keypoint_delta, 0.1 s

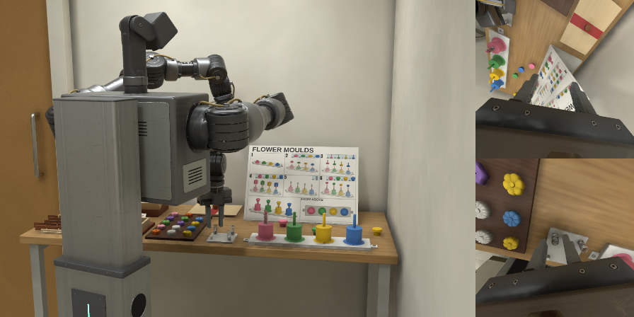R -82 529 1762, 0 100 1, 94 0 33, 31. L -13 272 1975, 25 97 1, -5 1 100, 63. Base. Camera 574, 0 17 99, 100 1 0

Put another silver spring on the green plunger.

R500512500520500507480500493 L500500500 B500500500
